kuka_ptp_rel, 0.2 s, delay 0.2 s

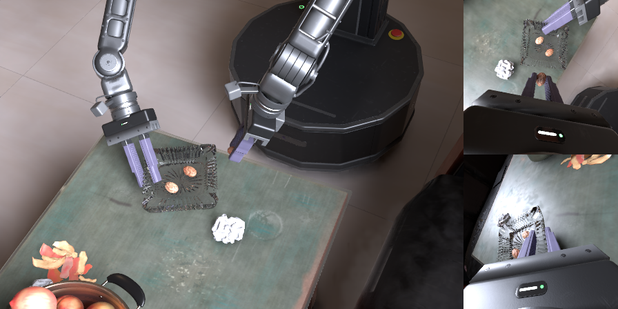R joints 25 90 29 43 8 30 -64, 760 -104 477, 49 60 -63, 48 -79 -38, 23. L joints -2 62 -2 72 7 35 108, 667 67 567, 19 -37 -91, -91 -42 -2, 22. Torso joints 343. Camera 1344 482 1543, -53 -33 -78, -48 88 -5

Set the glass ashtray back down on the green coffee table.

R: PTP_REL {A1 0.28, A2 -3.07, A3 -0.42, A4 6.09, A5 -0.56, A6 -5.42, A7 -0.31}
R: GRIP(0.0)
L: PTP_REL {A1 -0.64, A2 0.72, A3 -0.18, A4 -1.11, A5 0.04, A6 0.37, A7 0.59}
L: GRIP(0.0)
